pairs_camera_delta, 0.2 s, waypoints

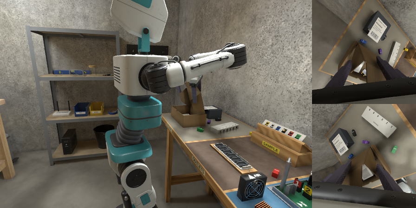R 272 -45 1052, 18 81 56, -47 57 -68, 86. L 233 -89 1211, 29 95 4, 78 -21 -59, 86. Base. Camera 422, 2 -97 -26

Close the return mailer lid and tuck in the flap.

R: position x=-14 y=+12 z=+2 rotation rx=+4.3 ry=-6.6 rz=-3.9 grip=-3 | L: position x=-12 y=+13 z=-1 rotation rx=-3.1 ry=+8.2 rz=-1.8 grip=-1 | base forward=+0 left=+0 turn_left=+0.0
